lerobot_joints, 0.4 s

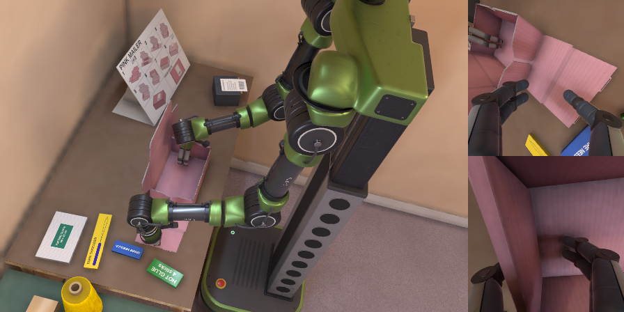R joints -27 2 76 -35 -98 -61, 416 -124 19, 0 -1 -100, 2 100 -1, 51, tips 0 -36 146, 12 33 146, -12 32 146. L joints 13 0 86 -3 -98 -88, 422 220 73, 0 -62 -78, -33 74 -59, 54, tips 0 36 145, 12 -35 147, -12 -35 147. Torso joints 762. Base. Camera 213 877 1372, 1 -62 -79, -97 -20 14
{"right_j1.pos": -26.5, "right_j2.pos": 2.2, "right_j3.pos": 75.5, "right_j4.pos": -35.4, "right_j5.pos": -97.7, "right_j6.pos": -60.8, "right_grip.pos": 40, "right_thumb_x.pos": 0.0, "right_thumb_y.pos": -35.8, "right_thumb_z.pos": 145.8, "right_index_x.pos": 11.5, "right_index_y.pos": 32.5, "right_index_z.pos": 146.1, "right_middle_x.pos": -11.5, "right_middle_y.pos": 32.1, "right_middle_z.pos": 146.2, "left_j1.pos": 13.0, "left_j2.pos": -0.1, "left_j3.pos": 86.3, "left_j4.pos": -2.8, "left_j5.pos": -98.2, "left_j6.pos": -88.2, "left_grip.pos": 42, "left_thumb_x.pos": 0.0, "left_thumb_y.pos": 36.0, "left_thumb_z.pos": 145.3, "left_index_x.pos": 11.5, "left_index_y.pos": -34.6, "left_index_z.pos": 146.9, "left_middle_x.pos": -11.5, "left_middle_y.pos": -34.6, "left_middle_z.pos": 147.0, "t1.pos": 762.4, "forward.pos": 0.0, "left.pos": 0.0, "turn_left.pos": 0.0}

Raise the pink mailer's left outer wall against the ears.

{"right_j1.pos": -27.1, "right_j2.pos": 3.2, "right_j3.pos": 72.1, "right_j4.pos": -36.2, "right_j5.pos": -97.1, "right_j6.pos": -59.0, "right_grip.pos": 49, "right_thumb_x.pos": 0.0, "right_thumb_y.pos": -35.7, "right_thumb_z.pos": 145.8, "right_index_x.pos": 11.5, "right_index_y.pos": 40.9, "right_index_z.pos": 148.9, "right_middle_x.pos": -11.5, "right_middle_y.pos": 42.6, "right_middle_z.pos": 149.1, "left_j1.pos": 9.8, "left_j2.pos": -3.5, "left_j3.pos": 89.6, "left_j4.pos": -14.4, "left_j5.pos": -86.9, "left_j6.pos": -95.8, "left_grip.pos": 42, "left_thumb_x.pos": 0.0, "left_thumb_y.pos": 36.1, "left_thumb_z.pos": 145.6, "left_index_x.pos": 11.5, "left_index_y.pos": -34.8, "left_index_z.pos": 146.8, "left_middle_x.pos": -11.5, "left_middle_y.pos": -34.8, "left_middle_z.pos": 147.0, "t1.pos": 761.3, "forward.pos": 0.0, "left.pos": 0.1, "turn_left.pos": 0.0}
